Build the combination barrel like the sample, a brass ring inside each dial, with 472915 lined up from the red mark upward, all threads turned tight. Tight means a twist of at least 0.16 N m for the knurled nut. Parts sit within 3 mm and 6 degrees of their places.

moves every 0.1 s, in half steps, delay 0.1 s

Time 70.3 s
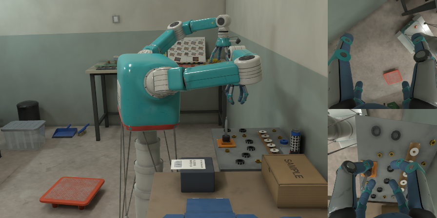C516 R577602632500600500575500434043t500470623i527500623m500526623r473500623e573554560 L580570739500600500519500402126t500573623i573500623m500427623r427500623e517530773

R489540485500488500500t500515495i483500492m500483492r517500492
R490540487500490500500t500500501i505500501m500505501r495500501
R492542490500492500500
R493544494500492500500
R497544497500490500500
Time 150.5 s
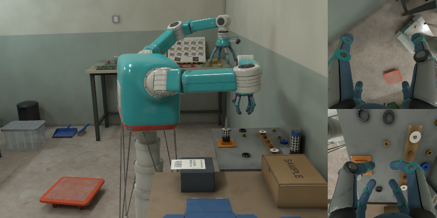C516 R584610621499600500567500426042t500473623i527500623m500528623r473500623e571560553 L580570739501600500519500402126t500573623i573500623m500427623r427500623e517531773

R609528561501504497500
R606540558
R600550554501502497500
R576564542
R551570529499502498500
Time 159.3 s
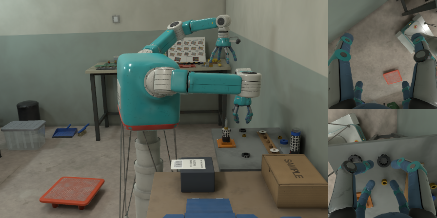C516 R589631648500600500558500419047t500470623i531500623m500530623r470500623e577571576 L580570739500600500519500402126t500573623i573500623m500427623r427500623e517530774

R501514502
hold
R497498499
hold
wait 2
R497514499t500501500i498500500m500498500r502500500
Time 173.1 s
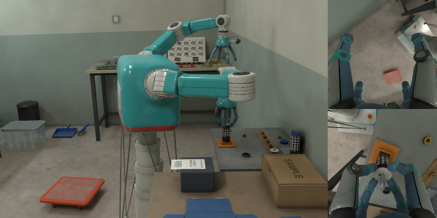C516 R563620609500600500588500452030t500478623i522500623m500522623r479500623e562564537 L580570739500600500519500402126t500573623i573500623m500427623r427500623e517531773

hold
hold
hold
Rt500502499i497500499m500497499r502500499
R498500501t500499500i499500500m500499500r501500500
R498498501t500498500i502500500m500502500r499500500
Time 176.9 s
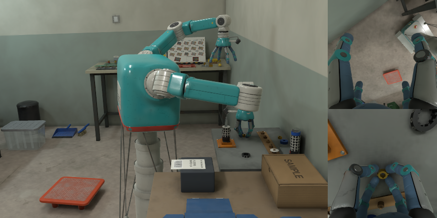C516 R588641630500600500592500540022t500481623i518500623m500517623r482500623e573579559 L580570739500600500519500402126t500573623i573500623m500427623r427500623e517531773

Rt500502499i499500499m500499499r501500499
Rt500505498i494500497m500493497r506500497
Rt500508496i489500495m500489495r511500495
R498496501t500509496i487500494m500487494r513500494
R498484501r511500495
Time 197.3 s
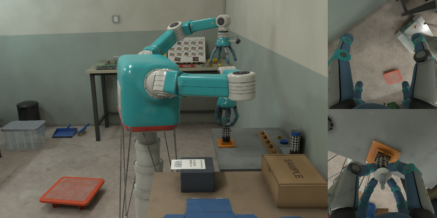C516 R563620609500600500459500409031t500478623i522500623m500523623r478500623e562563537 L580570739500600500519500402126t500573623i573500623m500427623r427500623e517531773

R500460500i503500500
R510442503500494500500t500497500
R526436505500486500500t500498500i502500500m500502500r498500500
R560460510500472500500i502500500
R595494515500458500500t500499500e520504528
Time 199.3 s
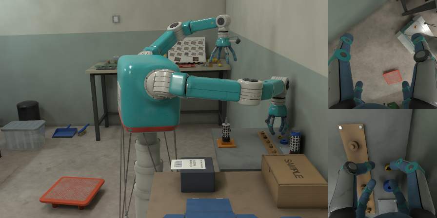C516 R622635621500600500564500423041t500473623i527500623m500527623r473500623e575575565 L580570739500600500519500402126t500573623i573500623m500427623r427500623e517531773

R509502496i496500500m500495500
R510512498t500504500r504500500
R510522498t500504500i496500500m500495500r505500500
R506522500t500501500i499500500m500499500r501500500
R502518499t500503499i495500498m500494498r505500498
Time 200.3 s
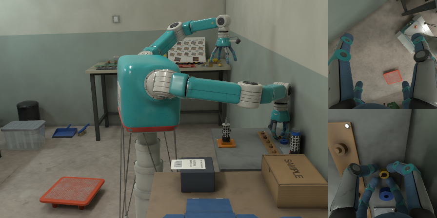C516 R625641620500600500564500423025t500480622i520500622m500518622r482500622e576579568 L580570739500600500519500402126t500573623i573500623m500427623r427500623e517531773

Rt500502499i497500499m500497499r503500499
Rt500499501i501500501m500502501r498500501
R496498502
R495498504
R497498503
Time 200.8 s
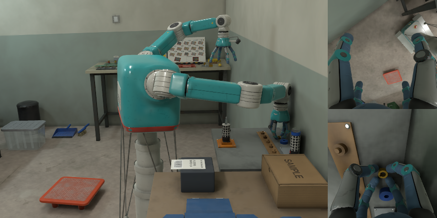C516 R624641620500600500564500423024t500481622i519500623m500518623r481500623e576579567 L580570739500600500519500402126t500573623i573500623m500427623r427500623e517531773

hold
Rt500498500m500501500
hold
Rt500503500i497500500m500496500r504500500
Ri496500500r505500500
Rt500504500i495500500m500495500
Rt500504500i495500500m500495500r505500500
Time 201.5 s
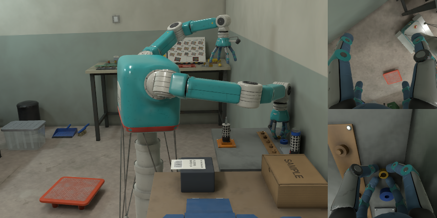C516 R624641621500600500564500423022t500482623i518500623m500518623r482500623e576579568 L580570739500600500519500402126t500573623i573500623m500427623r427500623e517531773

Rt500501500i498500499m500498499r502500499
Rt500505498i493500497m500492497r507500497
Rt500508496i489500494m500488494r512500494
Rt500508496i488500494m500487494r513500494
R499496498m500489494
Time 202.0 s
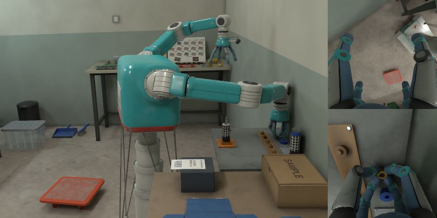C516 R624641621500600500564500423014t500486622i514500622m500513622r486500622e576579568 L580570739500600500519500402126t500573623i573500623m500427623r427500623e517531773

R497484499
R496468500
R484442498500502500500
R465424495500506500500
R435416490500510500500
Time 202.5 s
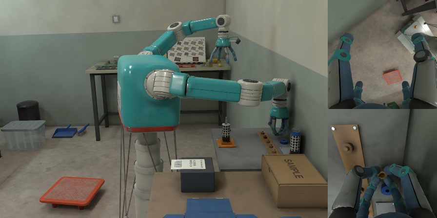C516 R623635621500600500564500423013t500486622i513500622m500513622r487500622e576576566 L580570739500600500519500402126t500573623i573500623m500427623r427500623e517531773

R410422485500512500500
R395430482501514502500
R389436483501516502500
R385440482501516502500
R382444481500516500500e471462451
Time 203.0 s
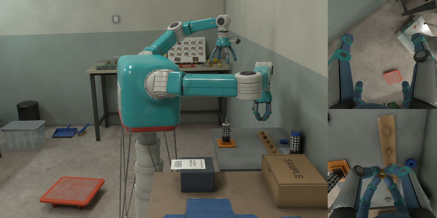C516 R600616616500600500554500416013t500486622i513500622m500513622r487500622e570565550 L580570739500600500519500402126t500573623i573500623m500427623r427500623e517531773

R379454480500516500500e468464455
R380466482501514502500e470472458
R394486483501512502500e476482473
R417498487499508503500
R447504492501504502500
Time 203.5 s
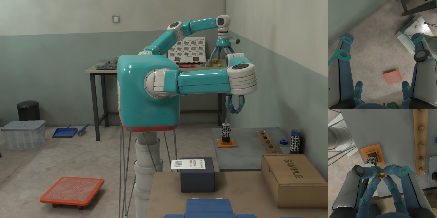C516 R572606611501600500544500410013t500486622i513500622m500513622r487500622e563557539 L580570739500600500519500402126t500573623i573500623m500427623r427500623e517531773

R471508497
hold
hold
hold
R497498499
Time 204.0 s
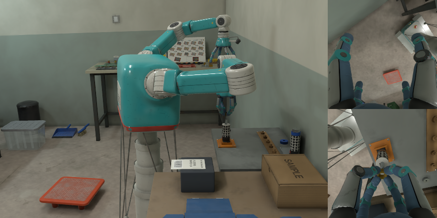C516 R563608609500600500541500409013t500486622i513500622m500513622r487500622e562557537 L580570739500600500519500402126t500573623i573500623m500427623r427500623e517531773

R497500499
R500506500
R500512500500502500500
R497518499
R497520499
R498518501
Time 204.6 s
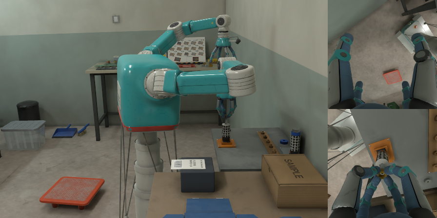C516 R563610609500600500541500409013t500486622i513500622m500513622r487500622e562559537 L580570739500600500519500402126t500573623i573500623m500427623r427500623e517531773

R498516501i489499495m500490495r512499494
R498516501
R498516501
R498514501
R497510499i489499495r512499494
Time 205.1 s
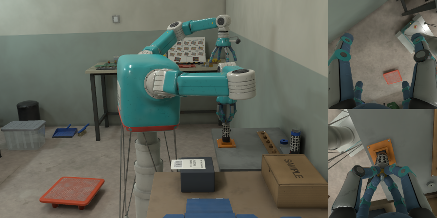C516 R563616609500600500541500409013t500486622i513500622m500513622r487500622e562562537 L580570739500600500519500402126t500573623i573500623m500427623r427500623e517531773

R499504498i489499495r512499494
R500500500i489499495r512499494
Ri489499495r512499494
Ri489499494r512499494
Rt500505497i492499495m500492496r509499495
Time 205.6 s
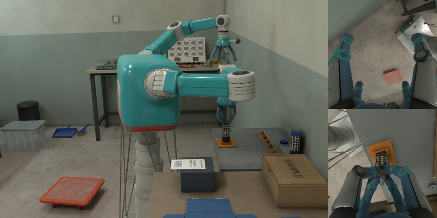C516 R563618609500600500541500409013t500486622i513500622m500513622r487500622e562563537 L580570739500600500519500402126t500573623i573500623m500427623r427500623e517531773

R497498499t500502499i497500499m500497499r503500499
Rt500499500i501500500m500501500r499500500
Rt500498500i502500500m500502500r498500500
R498494501t500497500i503500500m500503500r497500500
R498480501t500496500i504500500m500504500r496500500
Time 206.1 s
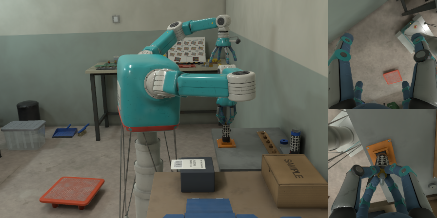C516 R563618609500600500541500409017t500484622i515500622m500515623r485500623e562563537 L580570739500600500519500402126t500573623i573500623m500427623r427500623e517531773

R499462503t500488500i513500500m500513500r487500500
R503450512500502500500t500487500i514500500m500514500r486500500
R506450526498506501500t500490501i511500501
R513474557498514501500
R519504587500520500500e554506588
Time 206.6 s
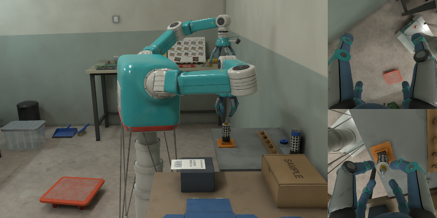C516 R564608613500600500538500407045t500470623i529500623m500529623r471500623e564559540 L580570739501600500519500402126t500573623i573500623m500427623r427500623e517531773

R524528605499526498500
R525540609499532498500i501500500
R522552606502532499500
R520562596502530499500
R514570572501526497500
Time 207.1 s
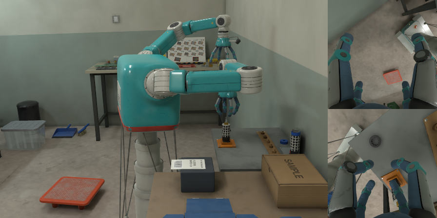C516 R569619641499600500512500401047t500469623i530500623m500530623r470500623e576564567 L580570739501600500519500402126t500573623i573500623m500427623r427500623e517531773

R509572548501520497500
R504558524
R501536508500504500500
R498516501
hold
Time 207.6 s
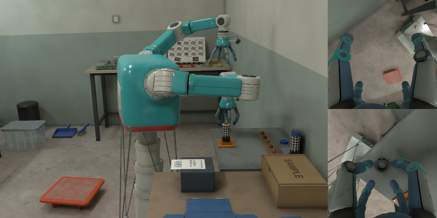C516 R571634650499600499500499400047t500469623i531500623m500530623r470500623e577574579 L580570739500600500519500402126t500573623i573500623m500427623r427500623e517531773

hold
hold
R499514503t500502500i498500500m500498501r502500501
R499530503t500504499i494500498m500496499r504500499
R498532501t500502500i498500500m500498500r502500500
R498522501t500504499i495500499m500496499r504500499
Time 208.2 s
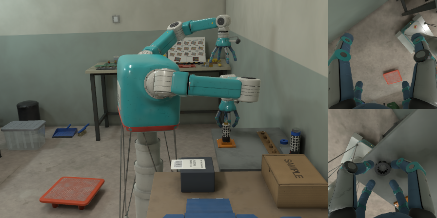C516 R571637651500600500500500400044t500471623i529500623m500529623r471500623e577577579 L580570739500600500519500402126t500573623i573500623m500427623r427500623e517531773

R498512501t500500501i501500501m500500501r500500501
R497504499t500499500
R497500499
Rm500501500
hold
Ri502500500r499500500
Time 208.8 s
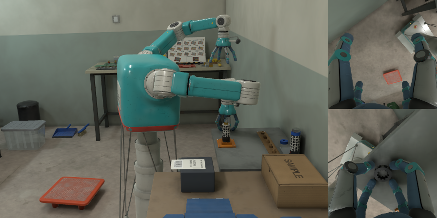C516 R571641651500600500500500400043t500472623i527500623m500528623r473500623e577579579 L580570739500600500519500402126t500573623i573500623m500427623r427500623e517531773

Rt500504500i496500500m500495500r504500500
Ri495500500r505500500
Rt500504500m500495500r505500500
Rt500504500i495500500m500495500r505500500
Rt500504500i496500500m500496500r504500500
Rt500501500i497500499m500497499r503500499
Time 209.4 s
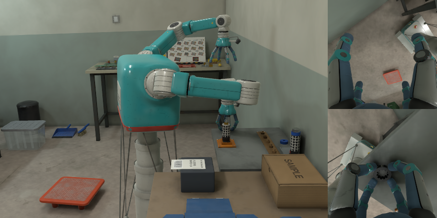C516 R571641651500600500500500400032t500477623i523500623m500523623r477500623e577579579 L580570739500600500519500402126t500573623i573500623m500427623r427500623e517531773

Rt500504498i492500497m500492497r508500497
Rt500507496i487500494m500487494r513500494
R500496500t500508496
R498484501
R497466499502498499500
R495440489502488499500
R494416474500474500500
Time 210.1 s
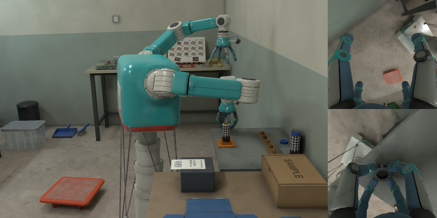C516 R571638651500600500500500400029t500478622i522500623m500521623r479500623e577577579 L580570739500600500519500402126t500573623i573500623m500427623r427500623e517531773

R488400451500454500500
R483396431500440500500
R478402416500430500500
R477412406498428501500
R474434394498428501500
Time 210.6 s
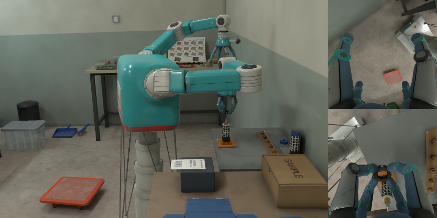C516 R568612634500600501549500413029t500478622i522500623m500521623r479500623e575563564 L580570739500600500519500402126t500573623i573500623m500427623r427500623e517531773

R473460388499432503500
R475496402499446503500
R482522430500462500500
R489538463500478500500e474514463
R495542489498490501500e495518487
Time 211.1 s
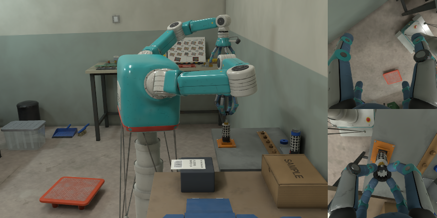C516 R563608610501600500584500446029t500478622i522500623m500521623r479500623e563559539 L580570739500600500519500402126t500573623i573500623m500427623r427500623e517531773

R499532498498496501500e503516501
R498520501
R498508501
hold
hold
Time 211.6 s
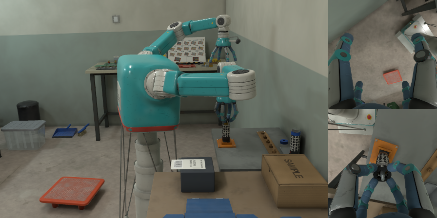C516 R563615609500600500586500449029t500478622i522500623m500521623r479500623e562562537 L580570739501600500519500402126t500573623i573500623m500427623r427500623e517531773

hold
R499500498
R499502498502502499500
R499504498
R499502498500502500500
R498504501
R498504501
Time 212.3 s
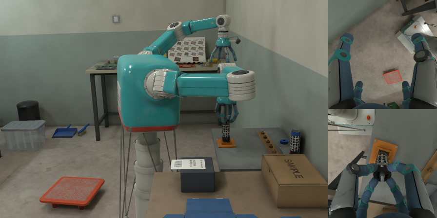C516 R563616609500600500585500448029t500478622i522500623m500521623r479500623e562563536 L580570739500600500519500402126t500573623i573500623m500427623r427500623e517531773

R498504501
R497504499
hold
hold
R500496500
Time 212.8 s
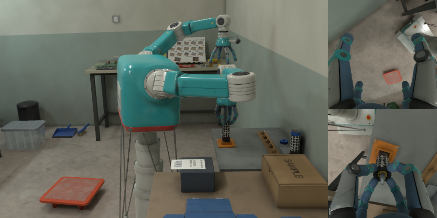C516 R563618609500600500585500448029t500478622i522500623m500521623r479500623e562564537 L580570739500600500519500402126t500573623i573500623m500427623r427500623e517531773

Ri488499495m501489495r511499495
Rt500505498i491499496m501491496r509499496
R498498501t500502499i497500499m500497499r503500499
R498500501t500499500i501500500m500501500r499500500
R497498499t500498500i502500500m500502500r498500500
R497494499t500497500i503500500m500503500r497500500
R497478499t500496500i504500500m500504500r496500500
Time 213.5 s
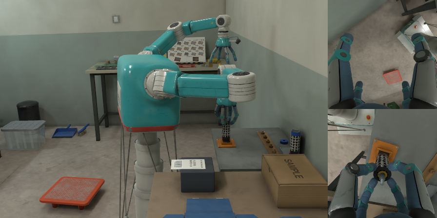C516 R563618609500600500585500448032t500477622i523500623m500522623r477500623e562564537 L580570739500600500519500402126t500573623i573500623m500427623r427500623e517531773

R502462499t500495500i506500500m500507500r493500500
R514448498500502500500
R532448498500504500500t500497500i504500500m500505500
R563472496500506500500
R594500492500510500500t500499500
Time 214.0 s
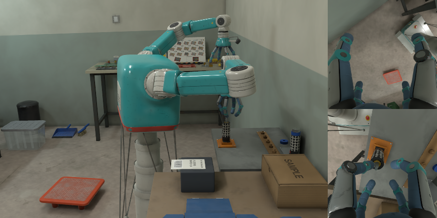C516 R568608609500600500584500446046t500470622i530500623m500530623r470500623e562559537 L580570739501600500519500402126t500573623i573500623m500427623r427500623e517531773

R613522490500514500500t500499500
R618530488499516498500t500499500
R618534488499518498500t500499500r499500500e523518530
R617536489499518498500t500500501 Le500500500
R615542492499516498500
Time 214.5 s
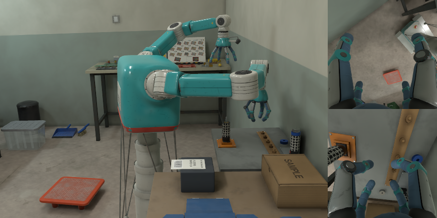C516 R598615607499600500576501435048t500469622i531500623m500531623r470500623e565563541 L580570739501600500519500402126t500573623i573500623m500427623r427500623e517532773

R607552491499514498500
R579570493499512498500
R554572495501510497500
R527558498
R508536499
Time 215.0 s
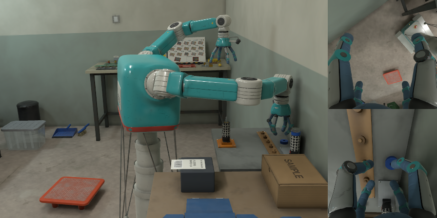C516 R621631606499600500568501426048t500469623i531500623m500531623r469500623e571571552 L580570739500600500519500402126t500573623i573500623m500427623r427500623e517531773

R498516501
R498504501
hold
hold
R501498502t500496500i504500500m500504500r497500500
R503502501
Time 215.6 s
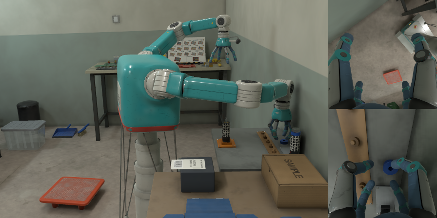C516 R621635606500600500568500426048t500469623i531500623m500531623r469500623e572574553 L580570739500600500519500402126t500573623i573500623m500427623r427500623e517531773

R504510500
R504518500m500501500r498500500
R503520501
R500516500
R498510501
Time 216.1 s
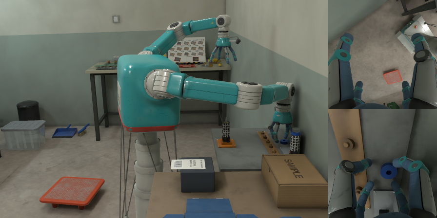C516 R622638606500600500568500426055t500466623i534500623m500534623r466500623e572576555 L580570739500600500519500402126t500573623i573500623m500427623r427500623e517531773

R497504499
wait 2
R498496501
hold
Rt500505500i496500500m500496500r504500500
Ri495500500m500495500
Rt500505500r504500500
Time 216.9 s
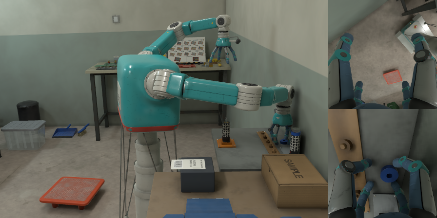C516 R622641606500600500568500426054t500467623i534500623m500534623r466500623e572577555 L580570739500600500519500402126t500573623i573500623m500427623r427500623e517531773

Rt500503499
Rt500504499i495500499m500495499r505500499
R496498500t500499500i499500500m500499500r502500500
R491498499t500499500
R489496500
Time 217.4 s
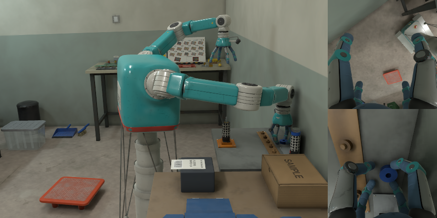C516 R622641606500600501568500426043t500473623i529500623m500529623r472500622e572577555 L580570739500600500519500402126t500573623i573500623m500427623r427500623e517531773

R489496500
hold
Ri499500500m500499500
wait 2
Rt500498500i501500500m500501500r498500500
R500498500498502501500
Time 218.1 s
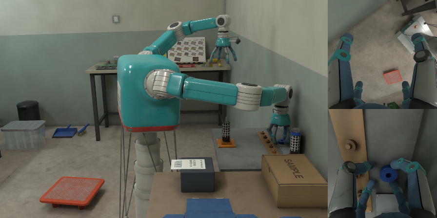C516 R621641606500600500568500426045t500471623i529500623m500529623r471500623e571577553 L580570739500600500519500402126t500573623i573500623m500427623r427500623e517531773

R503498501i502500500m500502500
R507496501i501500500m500501500
R509496501
R508496499
hold
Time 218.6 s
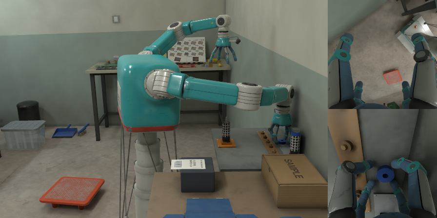C516 R622641606500600500567500426048t500469623i531500623m500531623r470500623e572577555 L580570739500600500519500402126t500573623i573500623m500427623r427500623e517531773

R500498500
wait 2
Rt500503500i496500500m500496500r504500500
Rt500511500i489500500m500489500r511500500
Rt500502500i495500499m500495499r504500499
Rt500501500i498500500m500497500r502500500
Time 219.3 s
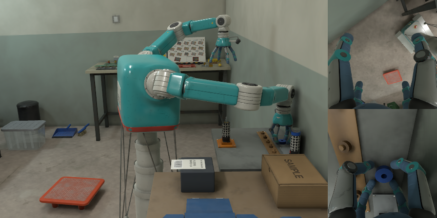C516 R623641606500600500567500426041t500473623i528500623m500527623r473500623e572577556 L580570739500600500519500402126t500573623i573500623m500427623r427500623e517531773

Rt500503500i497500500m500497500r502500500
Rt500505499i494500499m500494499r505500499
Rt500502500i497500500m500497500r502500500
Rt500501500i498500499m500498499r501500500
Rt500504498i494500497m500494497r505500498
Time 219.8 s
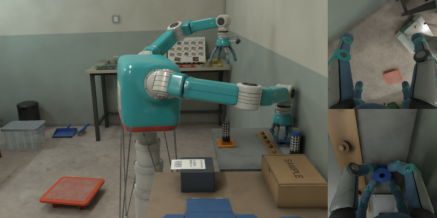C516 R623641606500600500567500426031t500477623i522500623m500522623r478500622e572577556 L580570739500600500519500402126t500573623i573500623m500427623r427500623e517531773

Rt500508497i489500495m500488495r511500496
R497494499t500508497i488500495m500488495r512500495
R497484499
R496468500
R486444502t500504499i493500498m500493498r506500498
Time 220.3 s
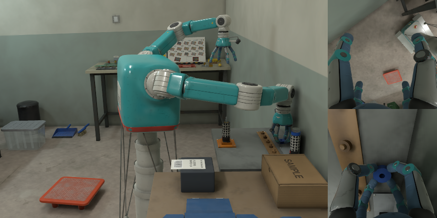C516 R623640606500600500567500426028t500479622i521500622m500520622r479500622e572577555 L580570739500600500519500402126t500573623i573500623m500427623r427500623e517531773

R467426505
R440418505t500504498m500493497
R412422506m500492497
R397428508t500505498i492500497r507500497
R391436508i491500496m500491496r509500496
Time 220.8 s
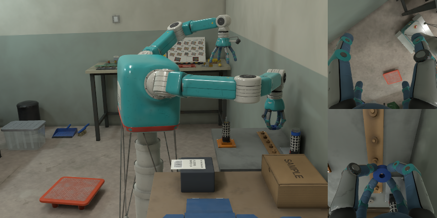C516 R613624607500600500567500426029t500478622i521500623m500521622r479500622e569568548 L580570739500600500519500402126t500573623i573500623m500427623r427500623e517531773

R389442509t500507497i489500495m500489495r510500495
R386446508r511500496
R383456509r510500496
R383468509
R397484508
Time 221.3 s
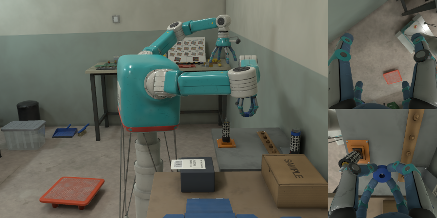C516 R581608608500600499567499426028t500479622i521500622m500520622r479500622e563559539 L580570739500600500519500402126t500573623i573500623m500427623r427500623e517531773

R418498506
R448506506t500505498i491500497m500491497r508500497
R474508504t500504499i493500498m500493498r506500498
R490506502
Ri493500497
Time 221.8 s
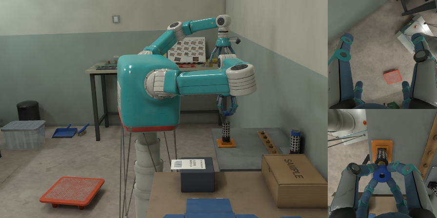C516 R563608609500600499567499426029t500478622i521500623m500521623r479500622e562558538 L580570739500600500519500402126t500573623i573500623m500427623r427500623e517531773

R500498500502500499500m500492497
hold
R497496499
R497498499
R500502500
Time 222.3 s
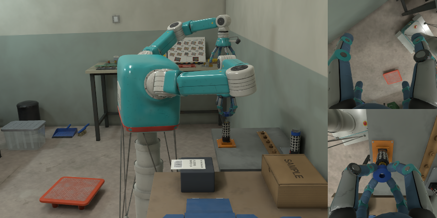C516 R563608609500600500567500426029t500478623i521500622m500521623r479500622e562558537 L580570739500600500519500402126t500573623i573500623m500427623r427500623e517531773

R500508500
R500512500
R497516499
R497516499
R497514499
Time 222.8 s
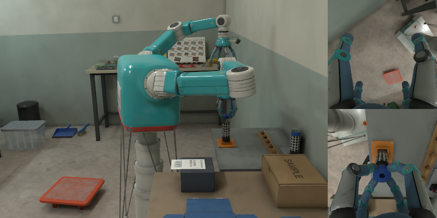C516 R563611609500600500567500426029t500478623i521500622m500521623r479500622e562560537 L580570739500600500519500402126t500573623i573500623m500427623r427500623e517531773

R500510500
R498510501
R498508501
hold
hold
